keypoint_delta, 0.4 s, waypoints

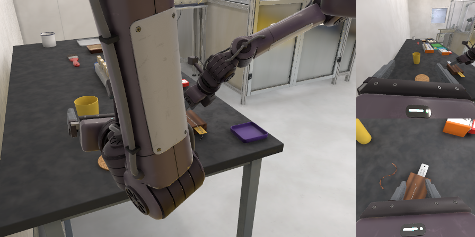R 21 447 913, -46 80 39, 64 0 77, 52. L -149 268 537, -40 11 91, 92 12 38, 110. Camera 1344, -1 47 88, 100 2 0

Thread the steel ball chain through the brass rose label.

R529435477494500492505501505 L500500500
